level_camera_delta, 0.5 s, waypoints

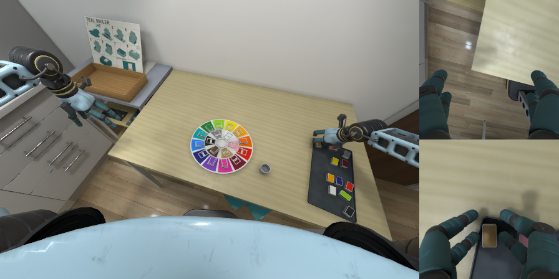R 537 577 356, 9 91 41, 97 0 -22, 29, tips 19 -23 131, 19 23 131, -19 22 131, -19 -23 131. L -423 415 340, 0 100 0, 100 0 -5, 112, tips 19 66 131, 19 -66 131, -19 -66 131, -19 66 131. Base. Camera 610, 0 85 52, 100 0 0

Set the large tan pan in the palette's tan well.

R517498496500500500499i500500500m500500500r500500500 L500500500 B500500500
